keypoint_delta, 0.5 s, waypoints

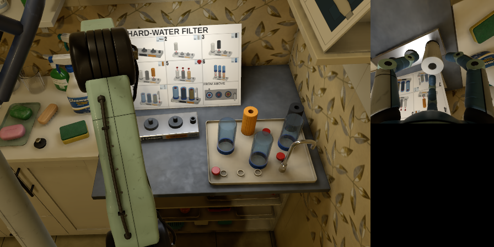R -249 763 723, 0 100 0, -66 0 75, 62, tips 0 -39 147, 34 19 146, -34 20 146. Base. Camera 910, -3 77 64, 100 4 0

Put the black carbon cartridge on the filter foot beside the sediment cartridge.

R588455501497500493500500507t500499500i501501500m500500500 B500500500
